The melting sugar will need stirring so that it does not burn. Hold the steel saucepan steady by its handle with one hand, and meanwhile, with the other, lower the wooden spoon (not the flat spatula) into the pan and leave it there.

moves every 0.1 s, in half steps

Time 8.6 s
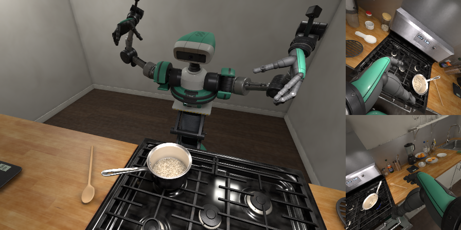C535 R446544476537559428412499453096t515488623i521606624m504606625r487607622l472604602e423588561 L573553371415553496472461588096t515512623i521394624m504394625r487393622l472396602e631588437

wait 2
Ri501500500r500489501l500498501
Ri502500500m501500500r500458494l502476507
Rm502500500r502436467l506446496
Rm502500500r503448447l507439468
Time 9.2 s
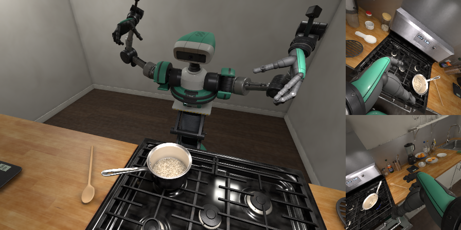C535 R446544476537559428412499453096t515488623i523605624m505606625r488563614l474578609e423588561 L573553371415553496472461588096t515512623i521394624m504394625r487393622l472396602e631588437

Ri501500500r502476456l504462454
Rl502488463
Rl500500483
Ri500498501r500501495
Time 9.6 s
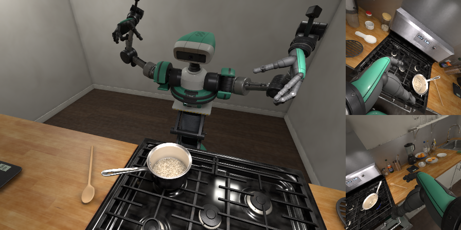C535 R446544476537559428412499453096t515488623i524605624m506606625r490539570l479539562e423588561 L573553371415553496472461588096t515512623i521394624m504394625r487393622l472396602e631588437

R494512494t500506501i500491501m500494500
R482530485503502501500t500511501i500486501m500488500
R468550476505502502500t500511501i500488500m500488500
R457564469508502504500t500513500i500490499m500488500
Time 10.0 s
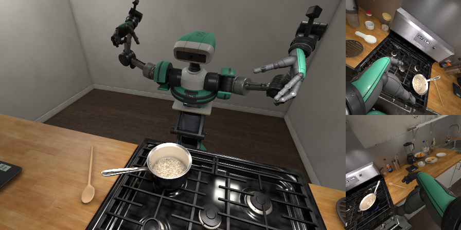C535 R442550473536561429411499454081t515498624i524592626m506596625r490540566l478539560e419593557 L573553371415553496472461588096t515512623i521394624m504394625r487393622l472396602e631588437

R453572464508502504500t500513500i500489500m500488500
R453572460508504505500t500513500i500488500m500488500e448586357
R455574457508504505500t500513500i500487500m500488500e469588373 Le499502498
R451580452510504505500t500511500i500494500m500488500e491584422
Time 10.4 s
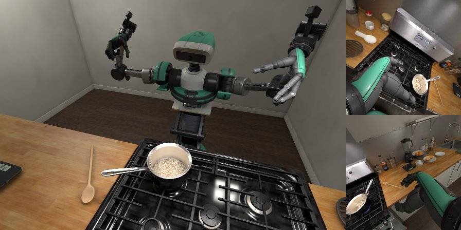C535 R433565465533565432411498455052t515513624i524578625m506581625r490540566l478539560e409610532 L573553371415553496472461588096t515512623i521394624m504394625r487393622l472396602e630588437

R450582450511506507500t500509500i500495500m500495500e502576465
R452580443514506508500t500502500i500497500m500495500e506562481
R454574434514506508500t500502500e507546489
R459570423514506508500t500503499i500498499m500496499r500500499l501501499
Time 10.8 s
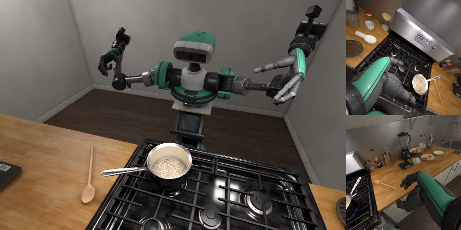C535 R424579456529571436410498457039t515520624i523573625m506574625r490540566l478539560e410623526 L573553371415553496472461588096t515512623i521394624m504394625r487393622l472396602e631588437

R467562414514506508500t499500500i500499500m500499500r501500500
R473552410514506510500t500502500i500499500m500498500r501500500
R479544412514506508500t500499500i500501500m500500501r500500501e493444515
R480534422511506507500r499500500e495462481
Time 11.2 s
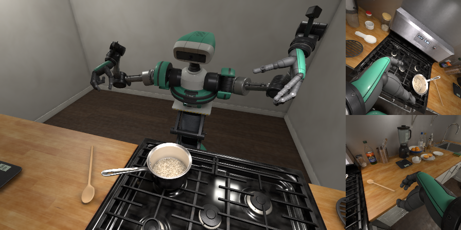C535 R417594436522580444408497460035t515522624i523572625m506571625r491540566l479539559e409619528 L573553371415553496472461588096t515512623i521394624m504394625r487393622l472396602e630588437

R483524430510506505500i500501500m500501500e499496439
R488522426511506507500e506512411
R492520409514506508500
R497520397514506510500
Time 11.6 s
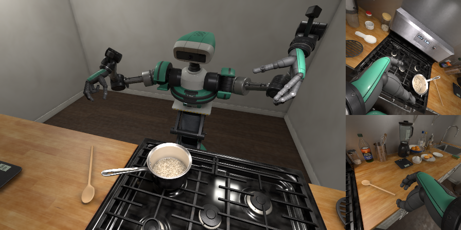C535 R414599423517585450407496463037t515521624i523573625m506572625r490540566l479540559e410619511 L573553371415553496472461588096t515512623i521394624m504394625r487393622l472396602e631588437

R500516389514506510500
R499516387516506509500
R499516387516508509500
R499516387517508511500e548462410
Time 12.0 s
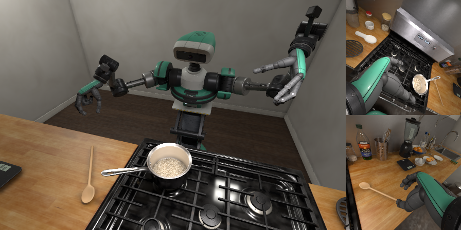C535 R414603398509592461406495466037t515521624i523573625m506572625r490540566l479540559e418617488 L573553371415553496472461588096t515512623i521394624m504394625r487393622l472396602e631588437

R498516390515506512500e553456417
R496514395514506510500
R498512407512506509500
R499512422509506507500
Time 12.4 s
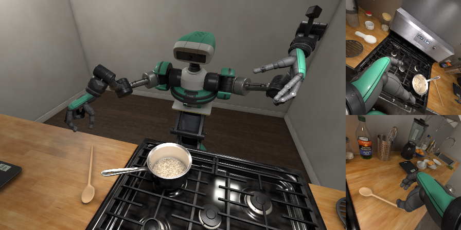C535 R413606377501596472405492469037t515521624i523573625m506572625r490540566l479540559e431607471 L573553371415553496472461588096t515512623i521394624m504394625r487393622l472396602e630588437

R498510437506504506500
R497508452506504504500
R497504475
hold
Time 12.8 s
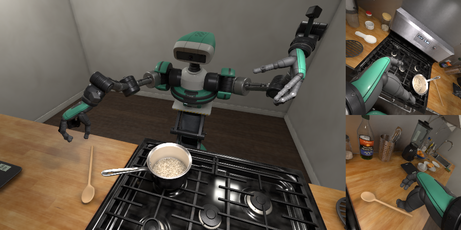C535 R413608367497597477405490471037t515521624i523573625m506572625r490540566l479540559e442601463 L573553371415553496472461588096t515512623i521394624m504394625r487393622l472396602e630588437

hold
R496500501
R498502501 L500500500
R499514498e499518496 L499512498e494516489
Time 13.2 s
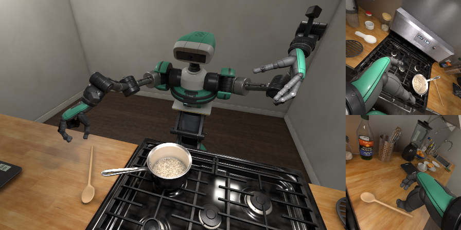C535 R413608367497597476405490471037t515521624i523573625m506572625r490540566l479540559e442601463 L573553371415553496472461588096t515512623i521394624m504394625r487393622l472396602e630588437

R499530496e500544487 L499528496502500499500e485540478
R498550494502500499500e498570482 L497546492e479562467
R498560494e494584479 L497556491e481574464
R497564497502500499500e493588481 L498560494e484578468
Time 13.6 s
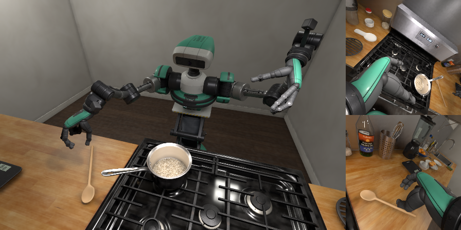C535 R413618366497597477405491471037t515521624i523573625m506572625r490540566l479540559e441614460 L573562369416554497472461587096t515512623i521394624m504394625r487393622l472396602e627600431

R500548500e492574484 L498548501e485564471
R501540502e494568483 L499542504e486558473
R499540504e493568481 L501538504e484554474
R498542501e495568481 L500540500e484554474
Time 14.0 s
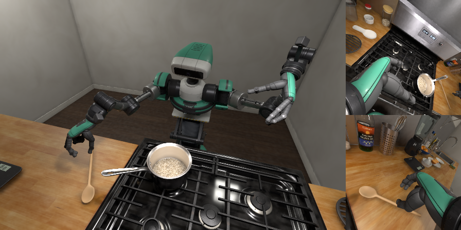C535 R413628366498597477405491471037t515521624i523573625m506572625r490540566l479540559e439630456 L572572369416553497472461587096t515512623i521394624m504394625r487393622l472396602e625613426

R498540501e495566481 L497540499e482552473
R501538502e497566480 L499540503e482552473
R501532504e499562479 L501532504e482546475
R501528504e500560477 L503530508e491540480
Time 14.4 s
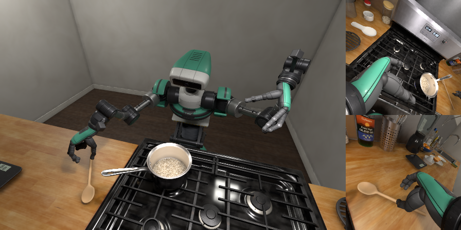C535 R412636366498597477405491471037t515521624i523573625m506572625r490540566l479540559e439644452 L572580369416553497472461588096t515512623i521394624m504394625r487393622l472396602e621624420

R501520504498500501500e503558473 L503522508e495532485
R502506506e508542476 L503510509498500501500e497518491
R502492506e510516486 L501496508e499502498
L501492508
